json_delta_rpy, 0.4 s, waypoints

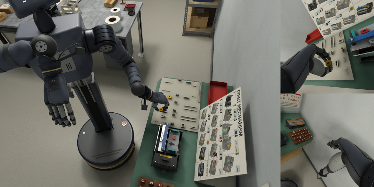R 434 73 476, 0 0 -100, 100 0 0, 96, tips 15 -12 123, 21 106 124, 4 106 125, -13 107 122, -28 104 102. L 278 447 90, 1 5 -100, -12 -99 -5, 18, tips 15 -31 124, 23 -64 125, 6 -64 125, -10 -40 59, -21 -40 53. Base. Camera 861 270 1020, -61 7 -79, 22 97 -8

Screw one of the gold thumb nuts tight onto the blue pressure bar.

{"right": {"position": {"x": 0.2, "y": -0.1, "z": 0.0}, "thumb": {"thumb_x": 0.0, "thumb_y": 0.1, "thumb_z": 0.0}}, "left": {"position": {"x": 78.5, "y": 1.4, "z": 42.0}, "rotation": {"roll": -0.1, "pitch": 0.0, "yaw": 5.8}, "grip": 0.04, "thumb": {"thumb_x": 2.3, "thumb_y": -17.6, "thumb_z": -5.5}, "index": {"index_x": -0.8, "index_y": 8.2, "index_z": -1.9}, "middle": {"middle_x": -0.2, "middle_y": 8.5, "middle_z": -3.1}, "ring": {"ring_x": -1.0, "ring_y": -1.6, "ring_z": -2.3}, "little": {"little_x": 0.1, "little_y": -0.8, "little_z": -1.0}}}
